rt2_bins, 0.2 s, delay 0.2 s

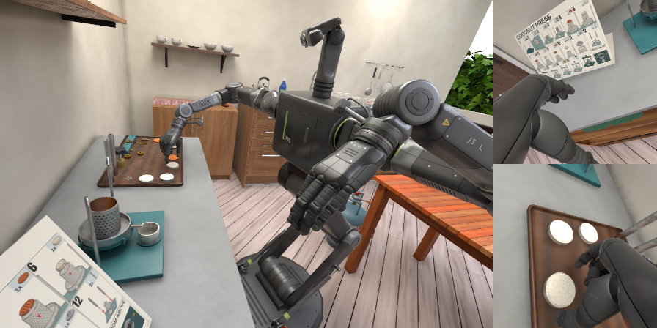R 403 -429 53, 0 0 -100, 76 65 0, 46, tips 15 5 125, 15 88 126, 6 43 75, -10 40 66, -22 39 59. L 343 366 295, 0 0 -100, -100 1 0, 96, tips 15 12 123, 21 -106 124, 4 -106 125, -13 -107 122, -28 -104 102. Base. Camera 657 587 535, -50 -76 -42, -86 49 13

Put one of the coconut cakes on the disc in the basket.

0 128 128 126 128 128 128 132 128 128 128 128 128 128 128 128 128 128 128 128 128 128 128 128 128 128 128 128 128 0 128 128 128 128 128 128 128 128 128 128 128 128 128 128 128 128 128 128
